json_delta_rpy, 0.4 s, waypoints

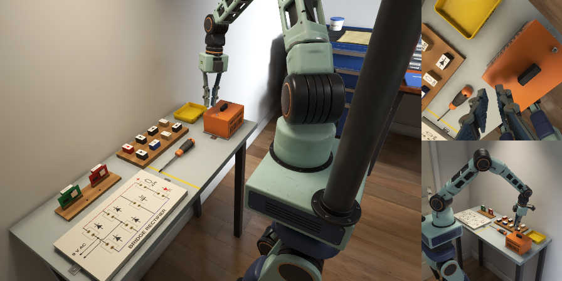R 454 -250 149, 1 20 -98, -54 -82 -17, 17. Base. Camera -75 551 655, 45 -67 -59, -85 -53 -4

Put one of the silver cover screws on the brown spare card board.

{"arm": {"position": {"x": -17.9, "y": -94.7, "z": -3.0}, "rotation": {"roll": -10.4, "pitch": -0.7, "yaw": 26.7}}, "base": {"forward": 0.2, "left": 0.1, "turn_left": 0.0}}
